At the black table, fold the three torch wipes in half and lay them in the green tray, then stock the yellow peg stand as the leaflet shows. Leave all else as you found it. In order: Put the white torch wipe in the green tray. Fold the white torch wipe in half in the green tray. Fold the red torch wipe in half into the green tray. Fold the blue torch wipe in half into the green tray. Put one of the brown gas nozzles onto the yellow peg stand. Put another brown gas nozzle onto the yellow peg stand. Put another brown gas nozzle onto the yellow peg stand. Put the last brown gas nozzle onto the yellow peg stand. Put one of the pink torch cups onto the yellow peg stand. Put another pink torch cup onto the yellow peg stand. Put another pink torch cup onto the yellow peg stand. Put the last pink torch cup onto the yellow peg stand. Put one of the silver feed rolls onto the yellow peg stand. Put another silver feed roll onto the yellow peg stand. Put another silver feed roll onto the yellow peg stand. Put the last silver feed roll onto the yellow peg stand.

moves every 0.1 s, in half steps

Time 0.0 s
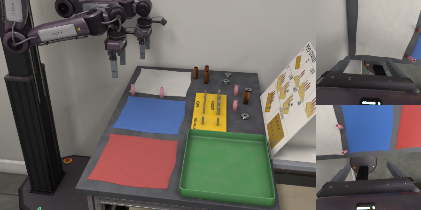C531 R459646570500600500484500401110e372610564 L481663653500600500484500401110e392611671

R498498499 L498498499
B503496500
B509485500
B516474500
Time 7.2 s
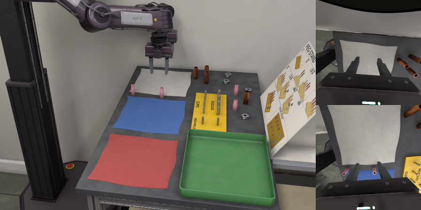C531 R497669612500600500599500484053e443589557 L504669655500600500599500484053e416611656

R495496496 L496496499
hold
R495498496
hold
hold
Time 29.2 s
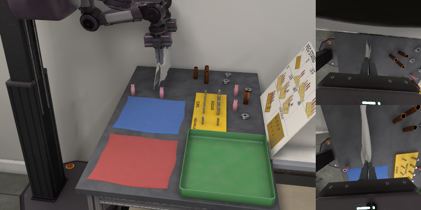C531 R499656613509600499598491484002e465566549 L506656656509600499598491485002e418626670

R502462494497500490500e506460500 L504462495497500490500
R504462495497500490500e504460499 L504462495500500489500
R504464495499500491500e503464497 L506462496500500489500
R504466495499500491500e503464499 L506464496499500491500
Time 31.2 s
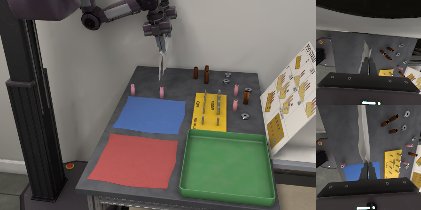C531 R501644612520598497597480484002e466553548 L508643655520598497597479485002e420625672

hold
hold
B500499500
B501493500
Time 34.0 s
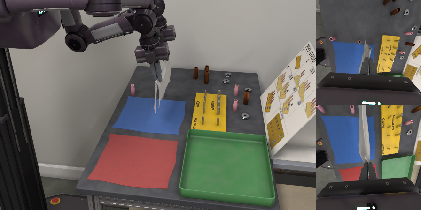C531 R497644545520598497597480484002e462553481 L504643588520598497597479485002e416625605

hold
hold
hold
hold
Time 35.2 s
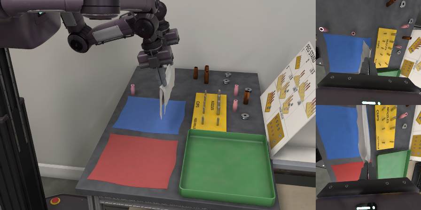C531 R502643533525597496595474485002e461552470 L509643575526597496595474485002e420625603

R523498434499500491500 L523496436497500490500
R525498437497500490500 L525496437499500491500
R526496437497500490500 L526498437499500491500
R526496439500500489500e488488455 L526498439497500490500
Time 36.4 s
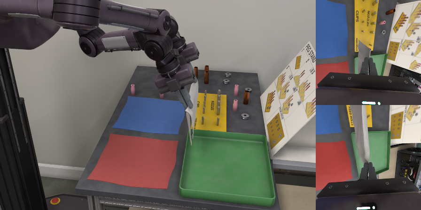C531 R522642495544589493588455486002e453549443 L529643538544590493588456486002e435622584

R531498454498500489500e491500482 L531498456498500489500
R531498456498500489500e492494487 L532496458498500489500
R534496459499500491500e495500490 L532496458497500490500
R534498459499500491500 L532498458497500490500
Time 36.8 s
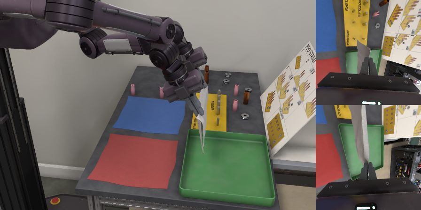C531 R530642485551586492585449486002e451548439 L537642528550586492585449487002e437619575

R534498459499500491500 L534498459500500489500
R533498461497500490500 L536498460500500489500
R535498461498500489500 L535496461497500490500e518480468
R536498464500500489500 L536496464497500490500e521480478
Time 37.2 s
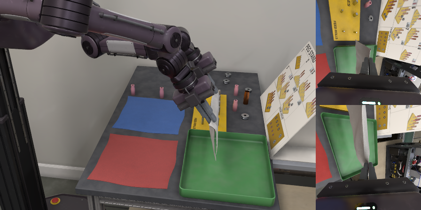C531 R538643475557582491581443487002e449549436 L545642518556582491581443487002e440616568

R538496465499500491500 L535498466498500489500e526478482
R538496465497500490500 L535498466498500489500e526476482
R537496467498500489500 L537498467497502490500e527474478
R537498468500500489500 L537496467497502490500e529472478
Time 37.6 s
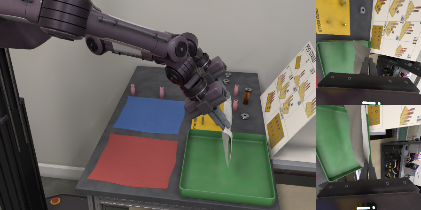C531 R547642467562578490577437488002e449550436 L554643510562578490577437488002e445611564

R539498469499500491500 L539496469497500490500e532468482
R538498471497500490500 L540498472499500491500e533462478
R537498475497500490500 L537498475499500491500e533462480
R535498479499500491500 L531496477497500490500e531462485
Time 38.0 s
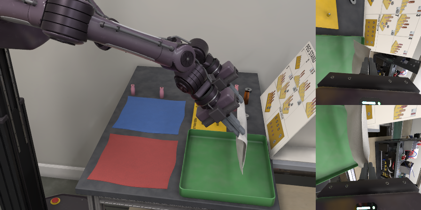C531 R556643460567573489572432489002e450553437 L563643503567574490573432488002e452604560

R527496484500500494500 L526496486498500493500e526464486
R517496489500500494500 L518498491499500496500
R508496494 L508498496
L500496500499500497500
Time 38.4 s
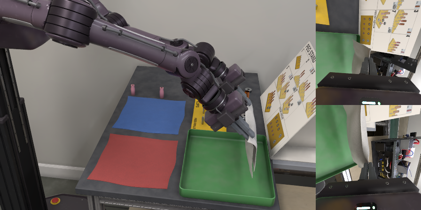C531 R561643457570571489570429488002e451555438 L568643500569571489570430489002e455599558

hold
hold
hold
R497498503 L496498505
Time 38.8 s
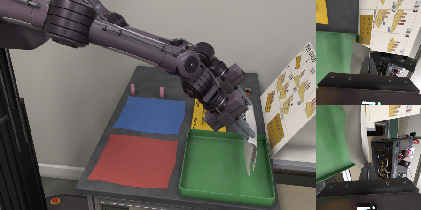C531 R561642457570570489570429488002e451555438 L568643500570571489570429489002e455600558

hold
hold
hold
hold
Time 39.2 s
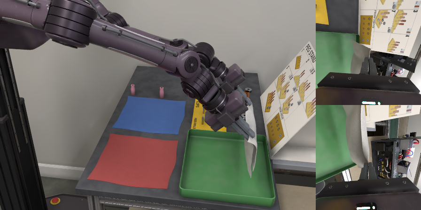C531 R561643457570571489570429488002e451555438 L568643500570571489570429489002e455600558

hold
hold
hold
hold
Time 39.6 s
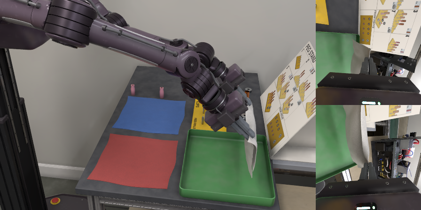C531 R561643457570571489570429488002e451555438 L568643500570571489570429489002e455600558

hold
hold
hold
R497500501 L497498503
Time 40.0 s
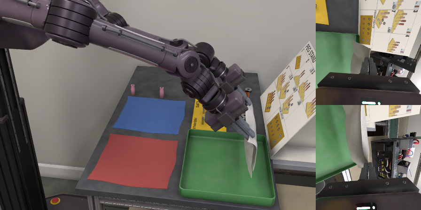C531 R561643457570570489570429488002e451555438 L568643500570571489570429489002e455600558

R497508501e507516511 L497508503e506500496
R497524503e507532511 L497524503e506518496
R497540503e507546511 L496540505e506530496
R499548504e507552511 L499548504e505530493
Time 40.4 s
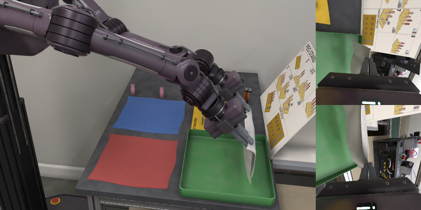C531 R561650457570571489570429488002e451560439 L568650500570571489570429489002e455605558

R499544504e505552510 L499544504e506530494
R497540503e504548508 L497538503e506532496
R496530501e504542506 L494530504e505532498
R496518501e502534505 L494518504e505528498
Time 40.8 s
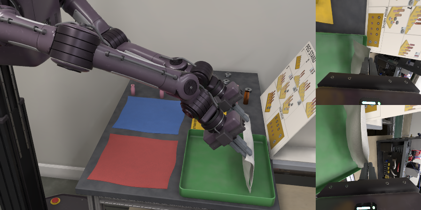C531 R561658457570570489570429488002e451569439 L568658500570571489570429489002e455613558

Re504520506 L497504503e508510496
hold
hold
hold
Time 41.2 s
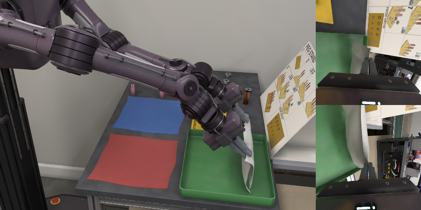C531 R561659457570571489570429488002e451571438 L568659500570571489570429489002e455616558

hold
hold
R495502502 L494500504
R490504503 L492504506
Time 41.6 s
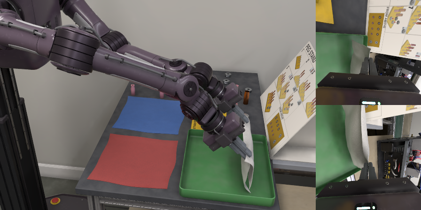C531 R560659457570571489570429488002e451571438 L567659500570571489570429489002e455616558

R488508504498500499500 L487508506
R486510504 L483510505500502500500
R482514504 L483514507
R482514504 L483514507
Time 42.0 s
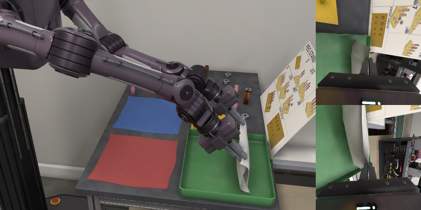C531 R557662457570570489570429489002e450572437 L565662501570571488570429488002e453619560

R482516504 L481516506
R482516504 L482516504
R482516504499500502500 L481518506
R480516503 L481516506500500500500
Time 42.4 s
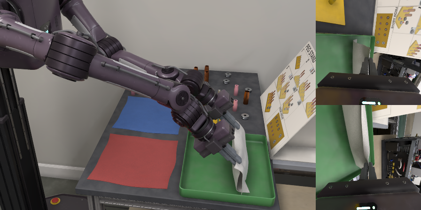C531 R554666458570571489570430489002e449573436 L561666501570571488570429488002e450622561

R479518505 L478518507499500502500
R479520505499500502500 L478520507
R479520505 L479520505501500503500e497506508
R479520505501500503500e495524496 L479520505e502504511
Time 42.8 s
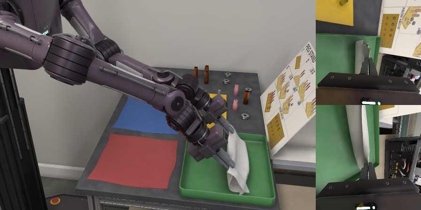C531 R550671459569572489571431489002e448575435 L557671502568572489571431488002e448625563

R479520505e493526495 L479520505499500502500e499504510
R479520505 L479520505499500502500e494506504
R479518505500500500500 L479518505
R477518505499500502500 L478518507
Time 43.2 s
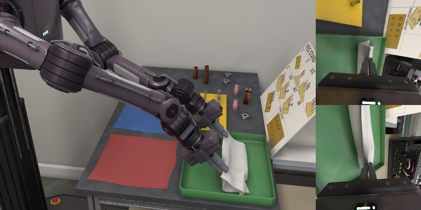C531 R545676459568573489572431489002e447578433 L552676502568573489572432488002e446628565

R477518505 L478518507499500502500
R479516505499500502500 L479516505
R479516505 L479518505
R479516505 L479516505
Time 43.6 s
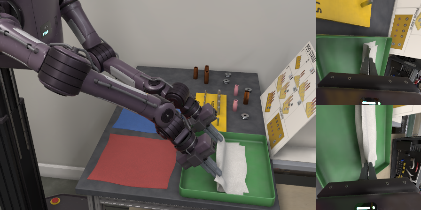C531 R541680460567574489573432489002e446580432 L548680503567573489572432488002e443630567

R477516505 L476516507502500501500
R477514505 L476514507
R479514505 L479514505499500502500
R483512505501500503500 L482512504
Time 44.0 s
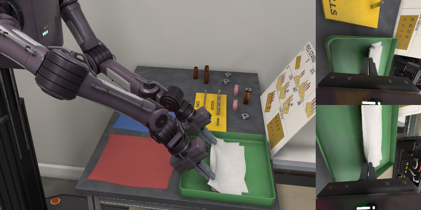C531 R537684461567574489573433489002e444582431 L544684504566574489573433488002e440632568

R486508504 L485508505
R488506504 L488508504
hold
hold
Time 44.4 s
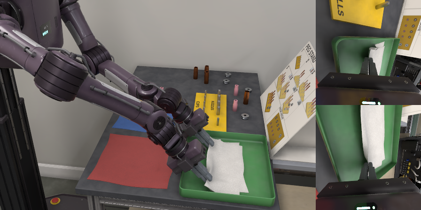C531 R535685461566575489574433488002e444582431 L542685504566574489573433488002e438633569

hold
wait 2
R498496506 L498496506
L497496508
L498498506
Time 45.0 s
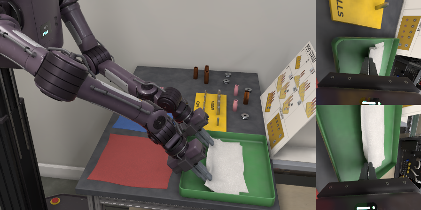C531 R535685461566575489574433488002e444582431 L542685505566574489573433488002e438634569

hold
R499498502
R499498502500500500510 L499498502500500500510
R499496502500500500504 L499498502500500500504
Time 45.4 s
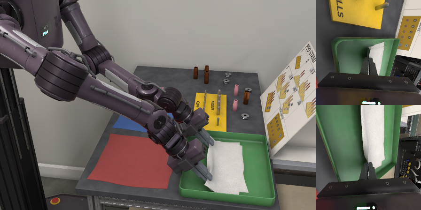C531 R535685461566575489574433488002e444582431 L542685505566574489573433488002e438634569

R497496501498500499507 L497496501500500500507
R498494499 L497494501
R498494499501500498510 L498494499500500500505
L498494499
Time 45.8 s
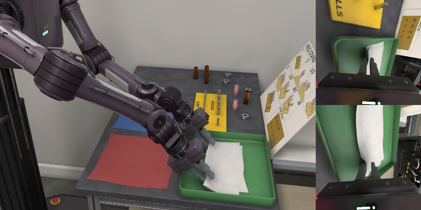C531 R535684461566574489573433488016e444582431 L542684504566575489574433488015e438633569

R498496499 L498494499500500500510
R498494499 L497494501
R497494501500500500504 L497494503
Re506496506
